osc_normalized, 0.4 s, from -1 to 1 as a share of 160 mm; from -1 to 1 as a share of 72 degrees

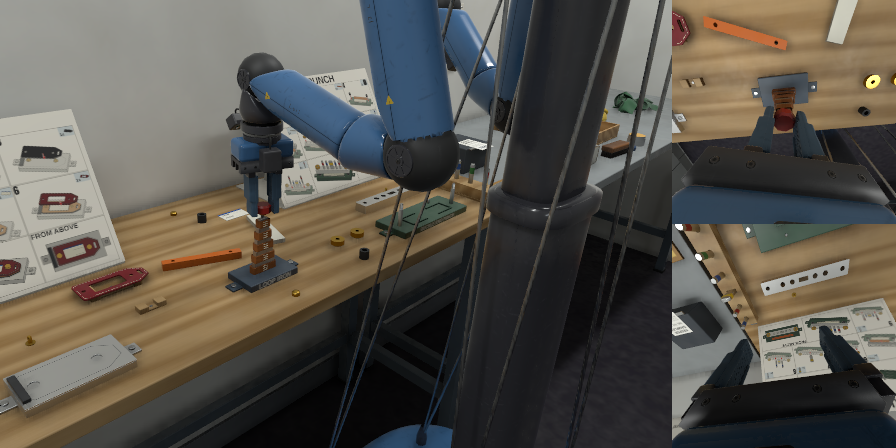R 396 -295 1077, 25 0 -97, 0 100 0, 94. L 271 233 981, 0 0 -100, -23 -97 0, 29. Base. Camera -496 765 1380, 67 -62 -42, -66 -75 4

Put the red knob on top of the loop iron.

[0.000, 0.000, 0.000, 0.000, 0.000, 0.000, -1.00, 0.002, 0.000, -0.023, 0.000, 0.000, 0.000, 0.49, 0.000, 0.000, 0.000]
